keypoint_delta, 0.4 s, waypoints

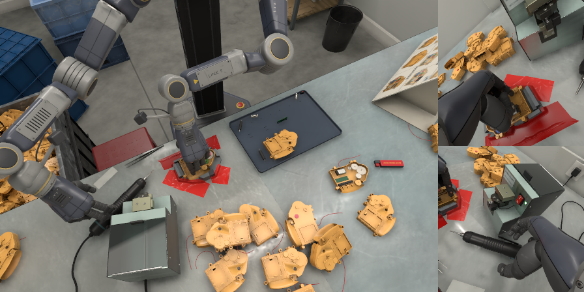R -338 656 235, 12 95 28, 73 10 -67, 60, tips 15 10 124, 23 84 125, 6 85 125, -10 40 66, -21 39 60. L -117 707 360, -6 100 1, -41 -4 91, 0, tips 22 -47 81, 16 -74 129, 6 -43 77, -10 -39 70, -23 -39 62. Base. Camera 738, -4 86 51, 100 4 0

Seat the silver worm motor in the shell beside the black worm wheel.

R501501499496498503503500498t500500500i501500501m500500500r500500500l500500500 L489497523510501491510499491t499503499i503536492m500500497r500499496l500500499 B499500500
